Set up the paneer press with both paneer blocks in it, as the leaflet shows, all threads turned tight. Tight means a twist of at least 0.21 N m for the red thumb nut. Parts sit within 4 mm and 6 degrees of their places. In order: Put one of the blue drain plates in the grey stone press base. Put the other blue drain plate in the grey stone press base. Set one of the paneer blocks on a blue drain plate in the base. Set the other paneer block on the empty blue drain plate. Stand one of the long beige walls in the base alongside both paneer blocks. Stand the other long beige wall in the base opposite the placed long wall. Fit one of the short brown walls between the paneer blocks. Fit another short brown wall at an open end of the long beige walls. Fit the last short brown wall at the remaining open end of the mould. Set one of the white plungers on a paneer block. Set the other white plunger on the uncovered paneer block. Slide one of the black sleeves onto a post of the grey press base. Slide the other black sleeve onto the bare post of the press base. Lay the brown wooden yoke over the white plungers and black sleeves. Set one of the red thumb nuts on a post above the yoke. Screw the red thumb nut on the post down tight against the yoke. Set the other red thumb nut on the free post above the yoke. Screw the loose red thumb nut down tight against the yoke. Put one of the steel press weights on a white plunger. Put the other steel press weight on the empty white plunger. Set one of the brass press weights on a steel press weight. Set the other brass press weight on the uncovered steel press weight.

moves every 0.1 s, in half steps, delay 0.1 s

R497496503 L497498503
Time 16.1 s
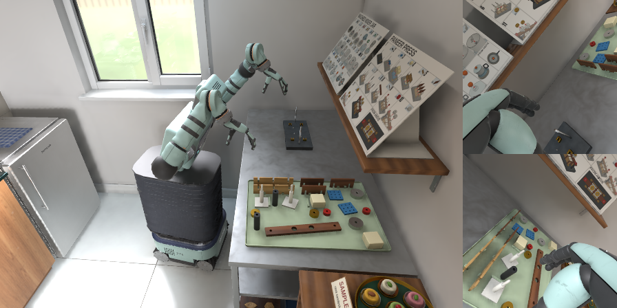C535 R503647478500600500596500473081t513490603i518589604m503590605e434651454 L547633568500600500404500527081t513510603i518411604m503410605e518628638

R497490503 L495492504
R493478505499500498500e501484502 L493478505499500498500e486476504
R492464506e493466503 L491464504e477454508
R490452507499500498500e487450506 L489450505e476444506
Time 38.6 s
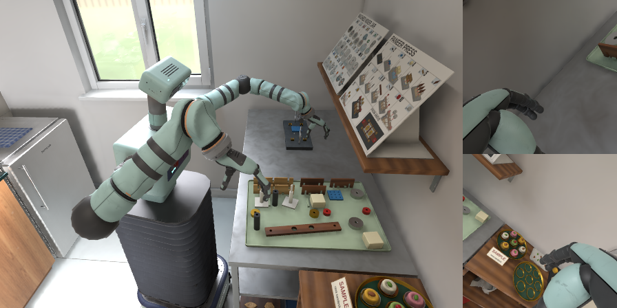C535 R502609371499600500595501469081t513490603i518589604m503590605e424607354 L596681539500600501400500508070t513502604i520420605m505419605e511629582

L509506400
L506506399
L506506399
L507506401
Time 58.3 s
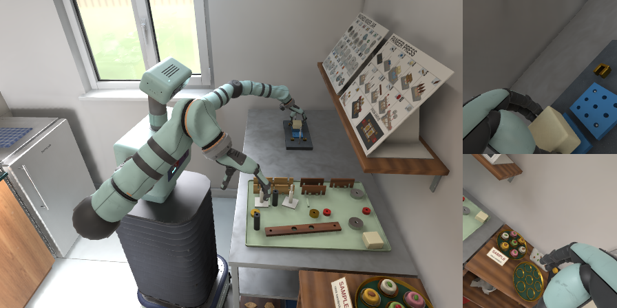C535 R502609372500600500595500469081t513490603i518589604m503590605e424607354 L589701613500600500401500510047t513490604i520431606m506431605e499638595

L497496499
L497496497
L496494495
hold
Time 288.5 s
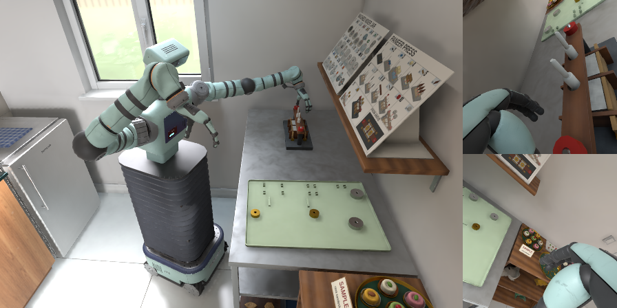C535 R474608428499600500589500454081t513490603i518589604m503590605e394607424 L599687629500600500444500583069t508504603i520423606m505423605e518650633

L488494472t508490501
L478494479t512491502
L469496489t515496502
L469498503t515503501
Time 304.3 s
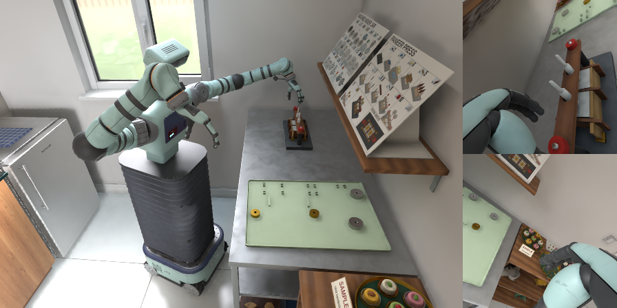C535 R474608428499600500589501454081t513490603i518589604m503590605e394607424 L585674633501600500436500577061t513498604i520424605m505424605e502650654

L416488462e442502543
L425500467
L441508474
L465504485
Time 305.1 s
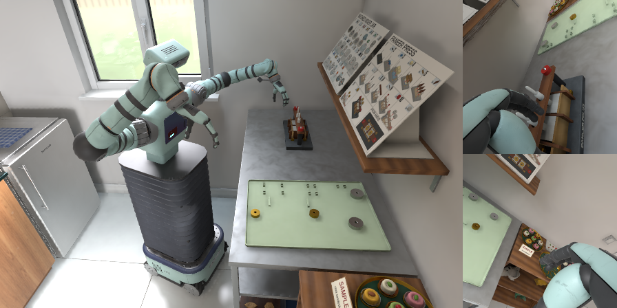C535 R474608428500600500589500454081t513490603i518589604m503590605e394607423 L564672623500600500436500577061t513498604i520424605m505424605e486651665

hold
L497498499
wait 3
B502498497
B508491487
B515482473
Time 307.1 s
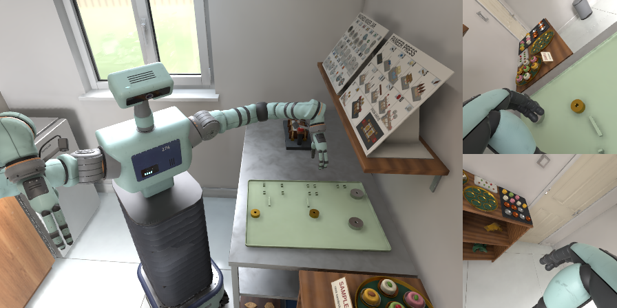C535 R405609349500600501555501417081t513490603i518589604m503590605e334607385 L579672476500600501481499598061t513498604i520424605m505424605e532651553

hold
hold
hold
hold
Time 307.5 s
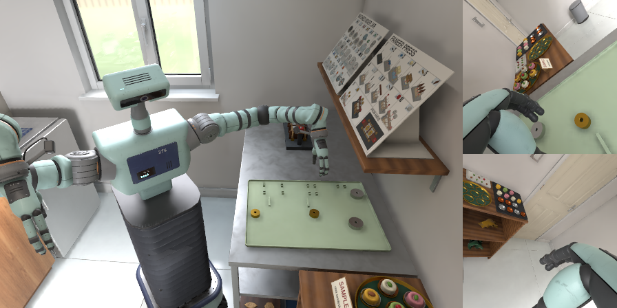C535 R401608348500600500553500415081t513490603i518589604m503590605e331607384 L578672470500600500483500599061t513498604i520424605m505424605e532651547

hold
hold
hold
hold
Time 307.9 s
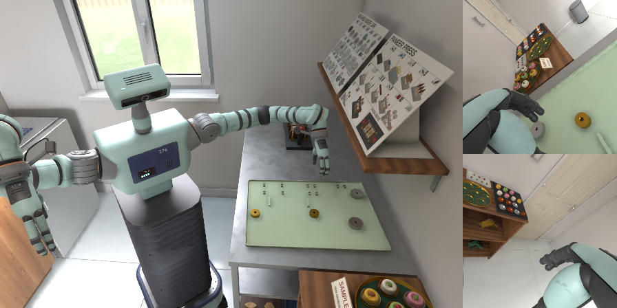C535 R402609347500600501553501415081t513490603i518589604m503590605e331607384 L578672470500600500483500599061t513498604i520424605m505424605e533651546

hold
L501498502
L514498503
L526498504500498500500
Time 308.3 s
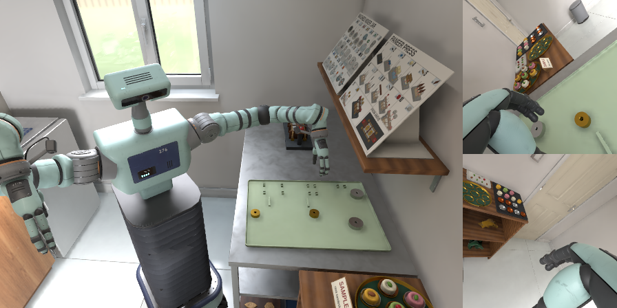C535 R402608348500600500553500415081t513490603i518589604m503590605e331607384 L579672470500600500483500599061t513498604i520424605m505424605e533651546

L523500503500486500500
L517504504499474498500
L515506504499468498500
L513508505500464500500
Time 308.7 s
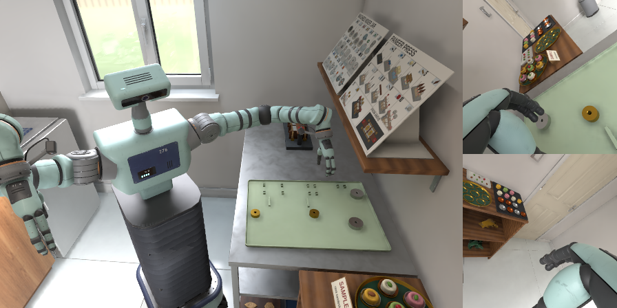C535 R402609347500600500553501415081t513490603i518589604m503590605e331607384 L584673471500600500473500596061t513498604i520424605m505424605e533650546

L514508503500464500500
L516510502500464500500
L519510503500464500500
L519512505499464498500
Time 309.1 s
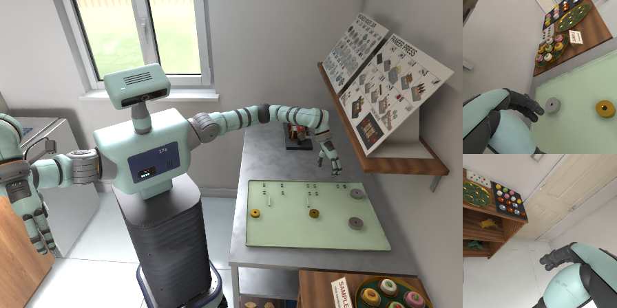C535 R402608348500600500553500415081t513490603i518589604m503590605e331607384 L588676471499600500448500585061t513498604i520424605m505424605e532649547

L519514505499464498500
L519514505500464500500
L521514504500464500500
L523516503500466500500
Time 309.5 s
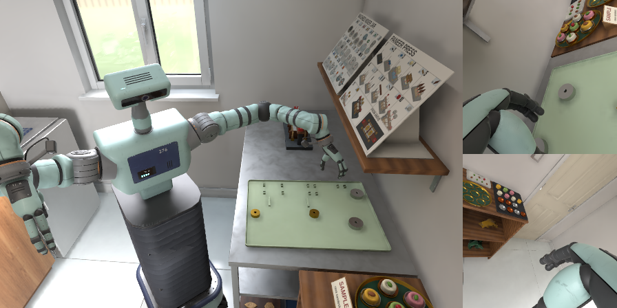C535 R402608348500600500553500415081t513490603i518589604m503590605e331607384 L593680472500600500426500567061t513498604i520424605m505424605e533646547

L524516505501466497500
L524516505501464497500e512490482
L526516504500464500500e513494479
Re502498499 L526516504500464500500e513500475
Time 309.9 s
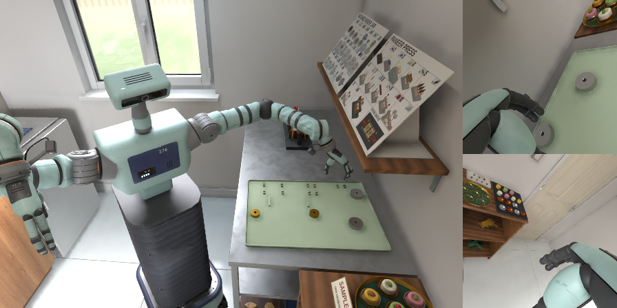C535 R402608348500600500553500415081t513490603i518589604m503590605e331607384 L599684473500600500410500545061t513498604i520424605m505424605e535643544

L524516505499464498500
L524518505499464498500
L524518505500464500500
L523518503500464500500
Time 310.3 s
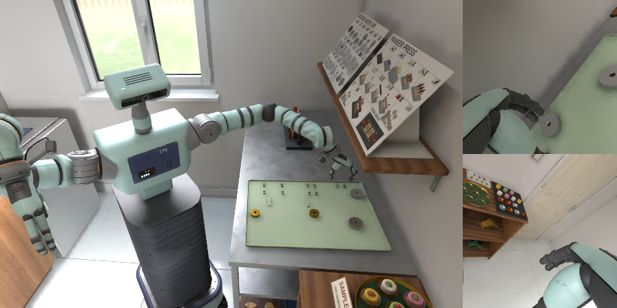C535 R402608348500600500553500415081t513490603i518589604m503590605e331607384 L605689473500600500402500518061t513498604i520424605m505424605e537644538

L523516503500464500500
L524516505500464500500
L521516504501464497500
L519514503501466497500
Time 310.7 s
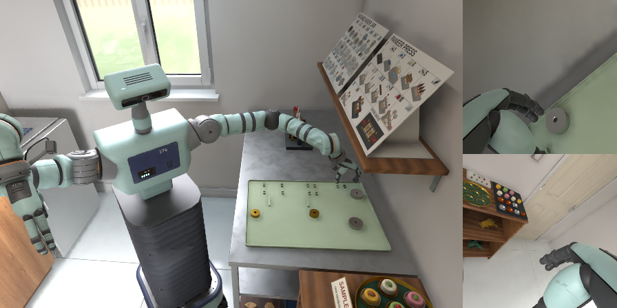C535 R402608347500600500553500415081t513490603i518589604m503590605e331607384 L611694474499600500401499489061t513498604i520424605m505424605e540650530

L519514505500466500500
L519514505500464500500
L517512504501464497500
L516512502501464497500
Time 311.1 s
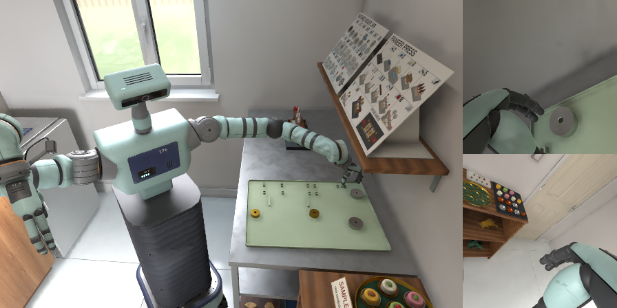C535 R402608348500600500553500415081t513490603i518589604m503590605e331607384 L616698475499600500407499463061t513498604i520424605m505424605e542655521

L514510503500464500500
L514510503500466500500
L515510504501470497500
L517512504501476497500
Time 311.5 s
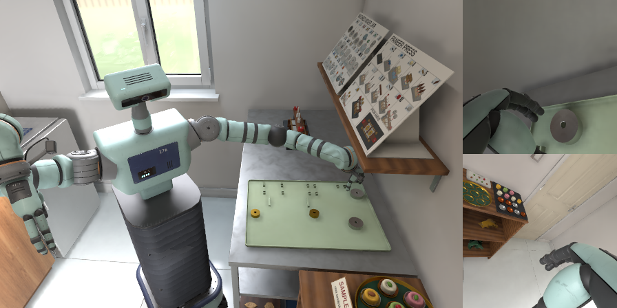C535 R402608347500600500553500415081t513490603i518589604m503590605e331607384 L620701475499600500421499439061t513498604i520424605m505424605e543658509

L521522504500488500500
L522528506
L514516503
hold
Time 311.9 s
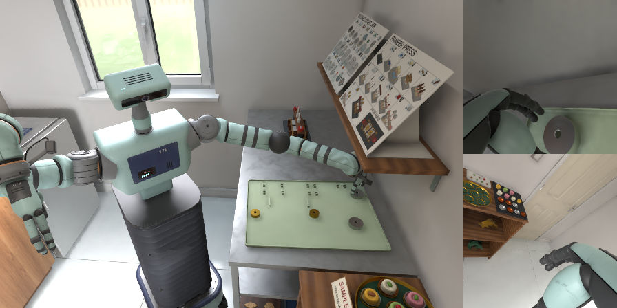C535 R402608347500600500553500415081t513490603i518589604m503590605e331607384 L625706476499600500428499430061t513498604i520424605m505424605e543658497

hold
hold
hold
hold
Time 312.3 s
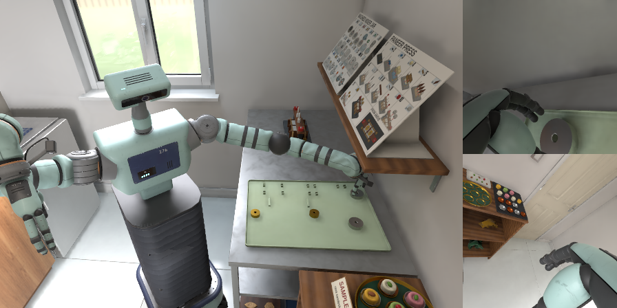C535 R402608348500600500553500415081t513490603i518589604m503590605e331607384 L626707476500600500428500430061t513498604i520424605m505424605e543658496

L496496502
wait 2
L494512502
L494526502
L496522502
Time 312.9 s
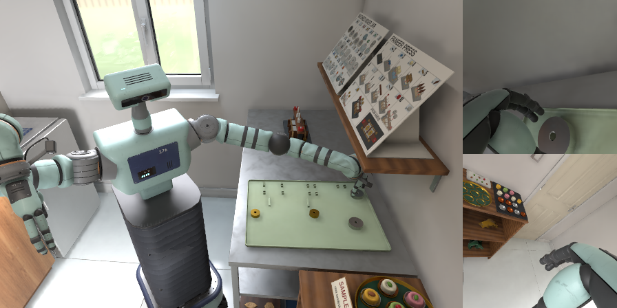C535 R402608348500600500553500415081t513490603i518589604m503590605e331607384 L626709476500600500428500430061t513498604i520424605m505424605e543659496

L498512501
hold
hold
L494496502
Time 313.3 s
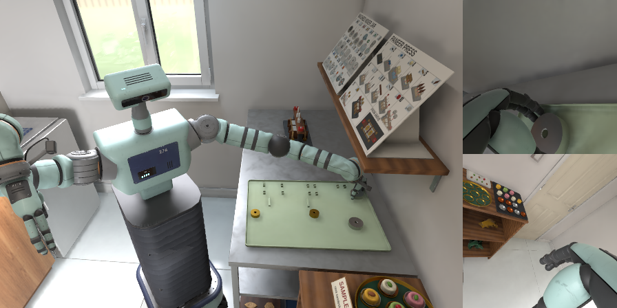C535 R402608347500600500553500415081t513490603i518589604m503590605e331607384 L626712476500600500428500431061t513498604i520424605m505424605e542660495

hold
hold
L498498501t500496500i500503500m500503500
L498500501t500494500i500509500m500508500
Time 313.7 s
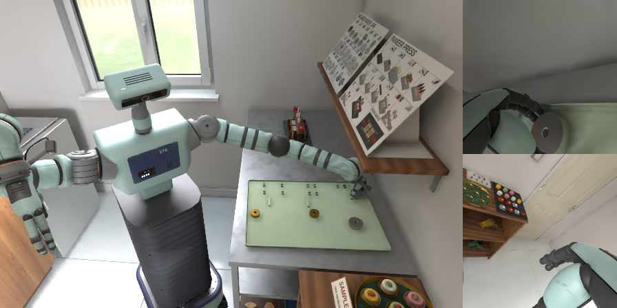C535 R402608348500600500553500415081t513490603i518589604m503590605e331607384 L626713476500600500428500430061t513498604i520424605m505424605e542660495

Lt500494500i500505500m500505500
Lt500495500i500505500m500505500
Lt500495500i500505500m500505500
Lt500499500i500501500m500501500
Lt500489499i500504500m500504499
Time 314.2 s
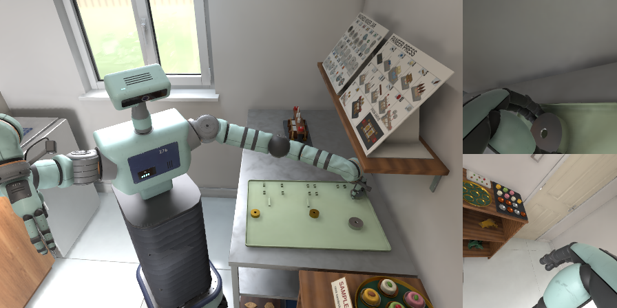C535 R402608348500600500553500415081t513490603i518589604m503590605e331607384 L626713476500600500428500431048t513492604i520431605m505431605e542660494

L496494500t501479497i499509499m500508498
L496480502t502472494i499513498m500512497
L496462502
L496444502t502473494i499515498m500515497
L494438502t502475495m500514497
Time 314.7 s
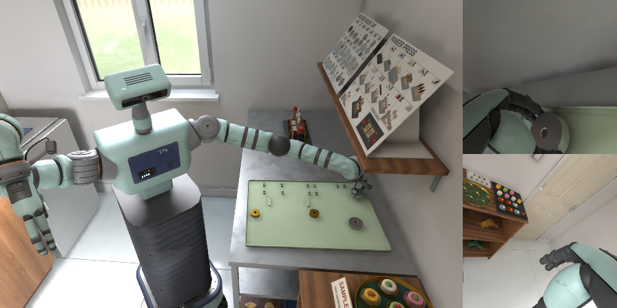C535 R402608347499600500553501415081t513490603i518589604m503590605e331607384 L626710476500600500428500431044t513488604i520432605m505432605e543659496

L494458502t501478495i499513498m500512497
L496482502t501481497i499510499m500509498
Lt501484497i499508499m500508498
Lt501487498i499507499m500506498
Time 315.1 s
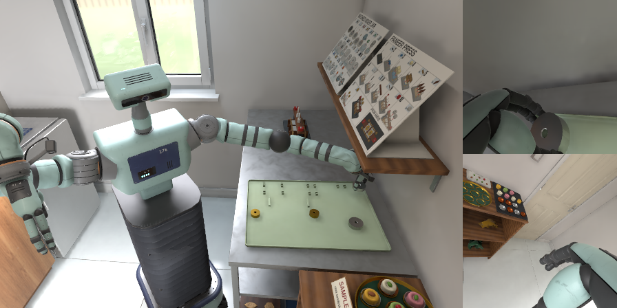C535 R402608348500600500553500415081t513490603i518589604m503590605e331607384 L626702476500600500428500430044t513489605i520432605m505432605e543657498

Lt501489499i499506500m500505499 B500500501
Lt501488499m500506499 B503497508
L494494502t501484498i499509499m500508499 B507493520
Lt501480497i499510499m500509498 B512488534
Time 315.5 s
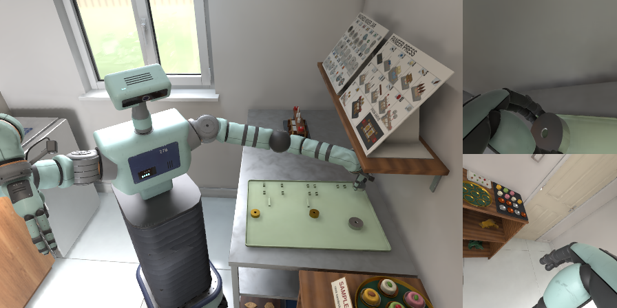C535 R403608347500600500554500416081t513490603i518589604m503590605e332607383 L626702478500600500429500430045t513490605i520432606m505432605e543657498

Lt501479497i499511499m500510498 B517484546
B521481557
Lt501481497i499510499m500509498 B523479565
B525478570
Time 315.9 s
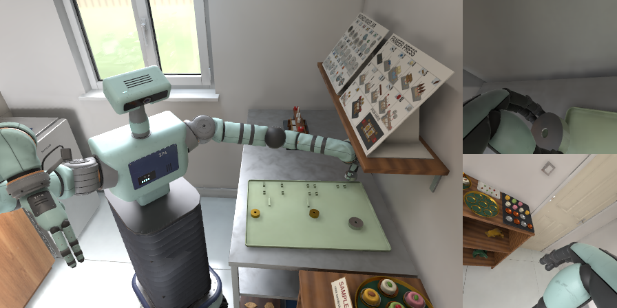C535 R421608337500600500565500424081t513490603i518589604m503590605e345607364 L623702497500600500439500421044t513489605i520432606m505432605e539657506

B526477571
B525478569
B523479565
B521481557
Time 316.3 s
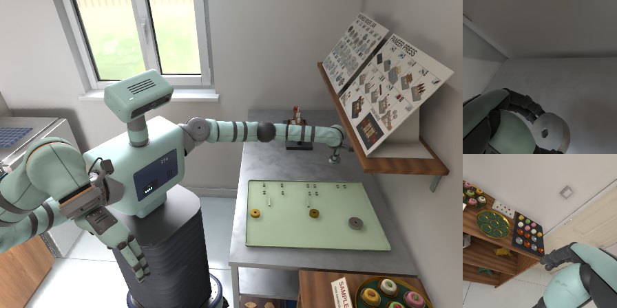C535 R451609328499600500580501440081t513490603i518589604m503590605e372607338 L614702528500600500458500409044t513489605i520432606m505432605e530657519

Lt501482497m500508498 B517484548
B512489536
B507493522
hold
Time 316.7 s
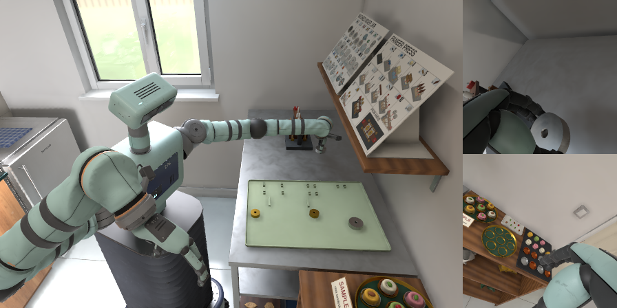C535 R473609325499600500588501453081t513490603i518589604m503590605e393607323 L604702548500600500472500404045t513489605i520432606m505432605e522657527

hold
hold
hold
hold
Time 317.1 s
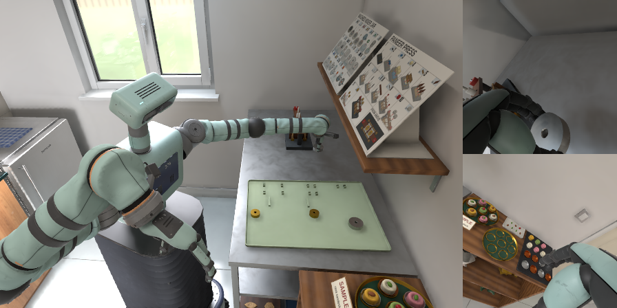C535 R474608327500600500589500454081t513490603i518589604m503590605e395607322 L603702551500600500473500404045t513489605i520432606m505432605e521657528

hold
L497494497
hold
hold
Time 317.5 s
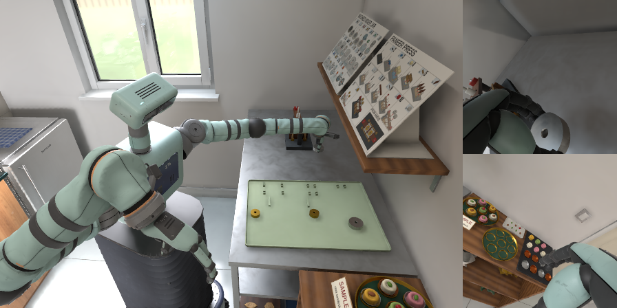C535 R475609326499600500589501454081t513490603i518589604m503590605e395607322 L603702550500600500473500404045t513489605i520432606m505432605e521657527

hold
L492466508
L489440516
L485440526500506500500
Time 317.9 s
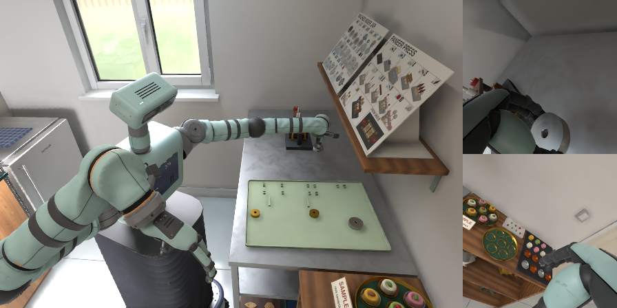C535 R475608326499600500589500454081t513490603i518589604m503590605e395607322 L603699551500600500473500404045t513489605i520432606m505432605e521656528

L484452533500514500500
L483458536500524500500
L482462538500532500500
L482462543500534500500
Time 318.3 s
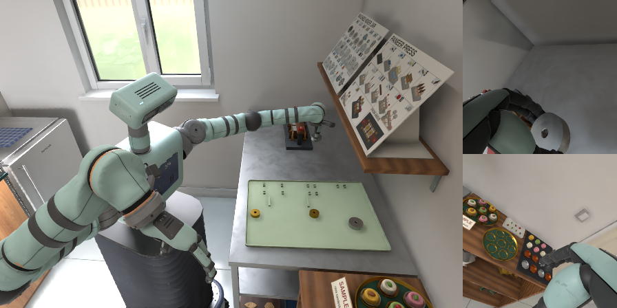C535 R475608326500600500589500454081t513490603i518589604m503590605e395607322 L600689558500600500463500407045t513489605i520432606m505432605e516652537

L479458546500536500500
L477456552499536498500
L476456554499534498500
L476456556500534500500
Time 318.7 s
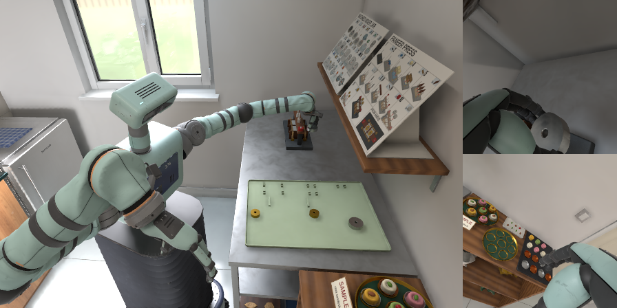C535 R475608326499600500589500454081t513490603i518589604m503590605e395607322 L596680570500600500436500423045t513489605i520432606m505432605e505645551

L476458556500536500500
L476460554500536500500
L476462550502534499500
L480466544502534499500
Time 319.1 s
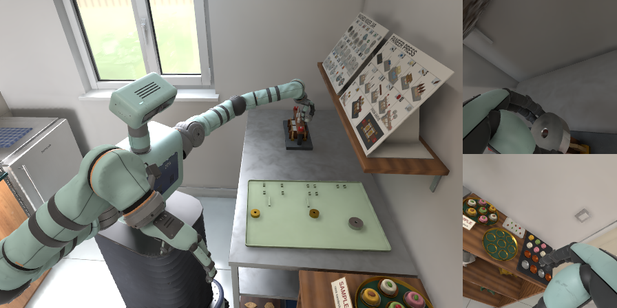C535 R475608326499600500589500454081t513490603i518589604m503590605e395607322 L592673581500600499420499440045t513489605i520432606m505432605e501641555

L481472541500534500500
L484478538500530500500
L484486533502522499500
L484502529502512499500
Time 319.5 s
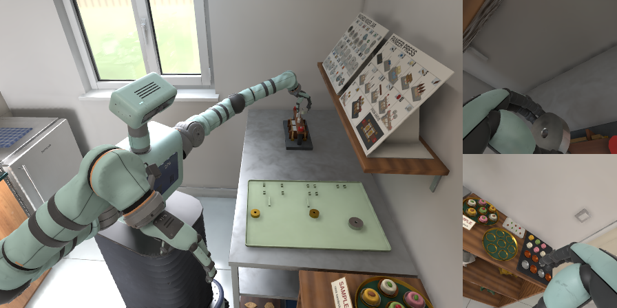C535 R475608326500600500589500454081t513490603i518589604m503590605e395607322 L589668591500600499407500462045t513489605i520432606m505432605e501639555

L486516523
L491512510
L494500502
hold
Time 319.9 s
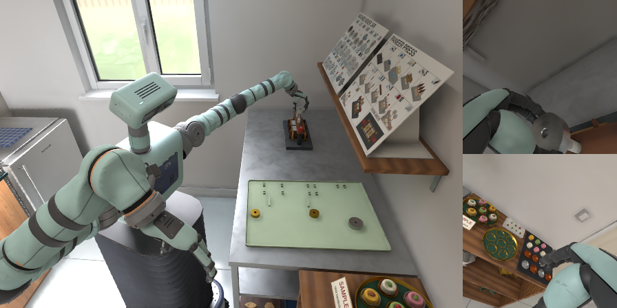C535 R475608326499600500589500454081t513490603i518589604m503590605e395607322 L587671596501600500405500467045t513489605i520432606m505432605e502640554

hold
hold
hold
L495494498
L494494496
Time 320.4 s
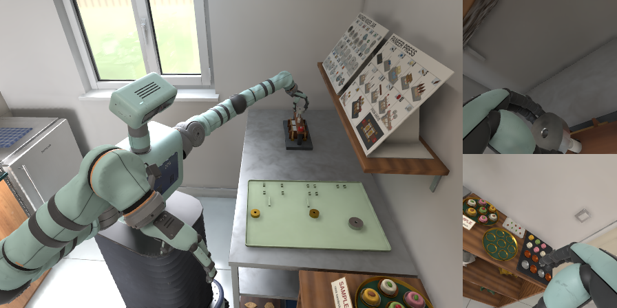C535 R475608326499600500589500454081t513490603i518589604m503590605e395607322 L587671596500600500406500467045t513489605i520432606m505432605e502640554

hold
L497492497
hold
hold
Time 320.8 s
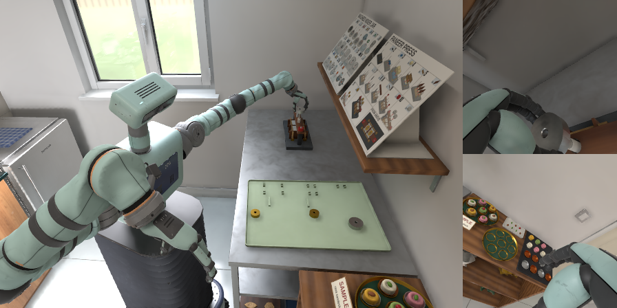C535 R475608326499600500589500454081t513490603i518589604m503590605e395607322 L586671596500600500406500467045t513489605i520432606m505432605e501640554

L496498500
L496502500497500499500
L496506500
L495510498
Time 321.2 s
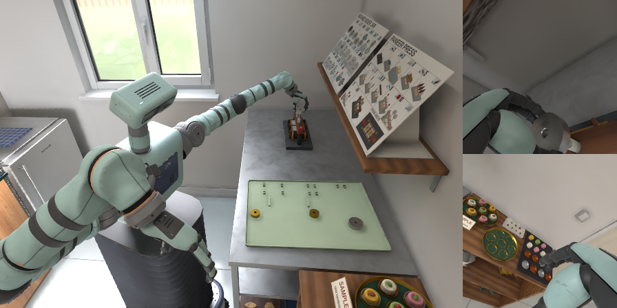C535 R475608326499600500589500454081t513490603i518589604m503590605e395607322 L587671596501600499405500467045t513489605i520432606m505432605e502640554

L497518497
L497526499
L497528497
L495526498
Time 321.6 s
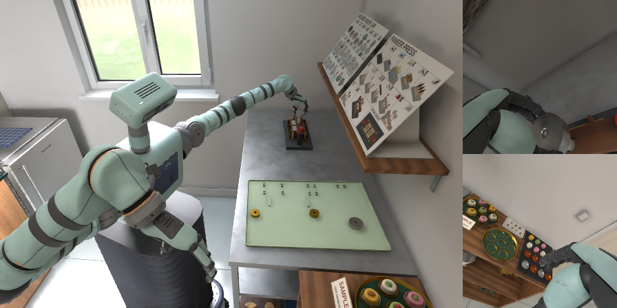C535 R475608326499600500589500454081t513490603i518589604m503590605e395607322 L587677596501600499406500467045t513489605i520432606m505432605e501643555

L495512498
hold
L495494498
hold
L497496499t501486498i499507499m500506499
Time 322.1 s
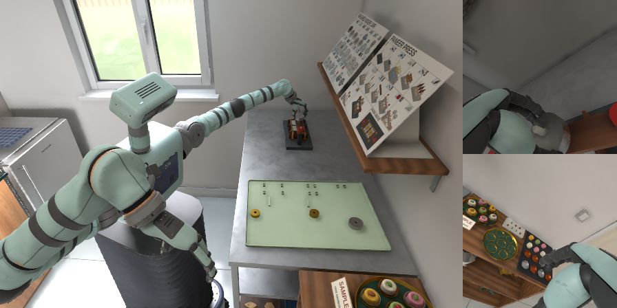C535 R475608326499600500589500454081t513490603i518589604m503590605e395607322 L587681596501600499406500467045t513489605i520432606m505432605e500645556

Lt500495500i499503500m500502500
L495496498t500501500i500499500m500499500
Lt500501500i500499500m500499500
Lt500501500i500498500m500498500
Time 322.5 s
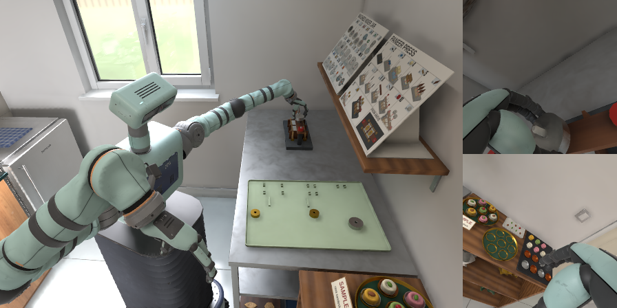C535 R475608326499600500589500454081t513490603i518589604m503590605e395607322 L587681596501600499406500467047t513491605i520431606m505431606e500645555

L497496499t500502500i500498500m500498500
Lt500506500i500494500m500495500
Lt500509500i500492500m500491500
L496492500t500507500m500493500
